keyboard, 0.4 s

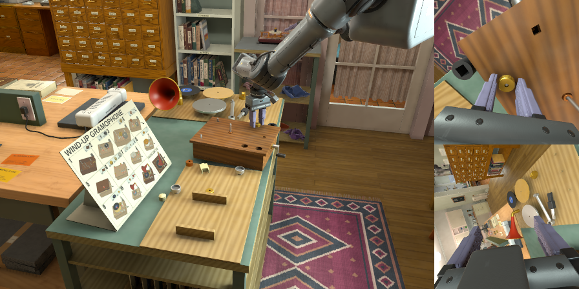R 330 408 1674, -63 47 61, 39 88 -27, 94. L 164 689 1426, 1 100 0, -86 1 -50, 34. Base. Camera 798, 0 49 87, 100 1 0

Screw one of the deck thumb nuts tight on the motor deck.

L> f1 q42 x5
